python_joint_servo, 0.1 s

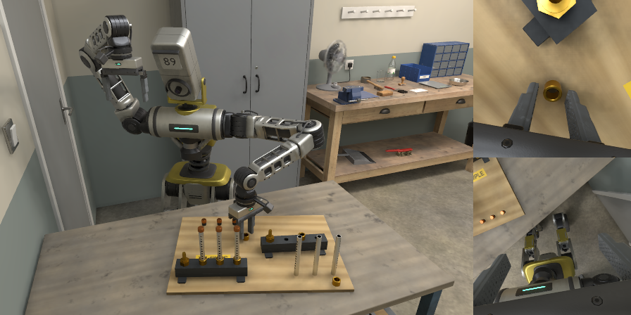R joints 164 18 -122 75 -25 110 -132, 324 -108 473, 0 0 -100, 0 -100 0, 110. L joints 107 63 -119 115 -89 74 -80, 391 280 39, -1 0 -100, 77 -64 -1, 34. Torso joints 400. Base. Camera 1322 394 770, -89 -14 -43, -15 99 -1
right.servo_j([2.859, 0.320, -2.126, 1.313, -0.435, 1.915, -2.303])
right.gripper.move(0.110)
left.servo_j([1.862, 1.092, -2.082, 2.000, -1.549, 1.293, -1.398])
left.gripper.move(0.034)
torso.move(0.400)
base.move(0.000, 0.000, 0.000)

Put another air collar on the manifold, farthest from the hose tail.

left.servo_j([1.833, 1.087, -2.090, 1.994, -1.574, 1.265, -1.392])
